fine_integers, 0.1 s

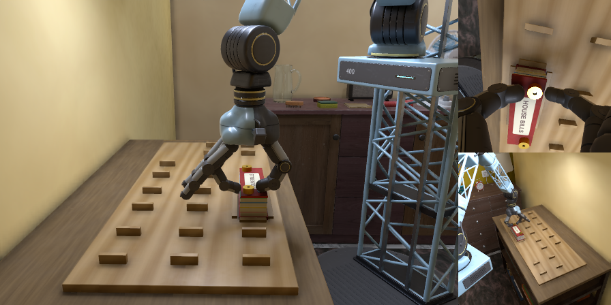R 673 233 70, -1 -1 -100, 94 -33 0, 29, tips 0 -27 158, 30 124 157, 0 25 160, -30 122 160. Base. Camera 1015 879 367, -40 -87 -28, -91 42 0
67320,23335,7036,25583,18195,-170,2880,0,-2695,15795,3034,12418,15689,0,2514,15986,-3034,12184,15958,0,0,0

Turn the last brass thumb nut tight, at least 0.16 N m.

67361,23353,7125,23349,20966,-168,2001,0,-2270,15797,3034,12434,15671,0,2014,15986,-3034,12559,15583,4,1,-2
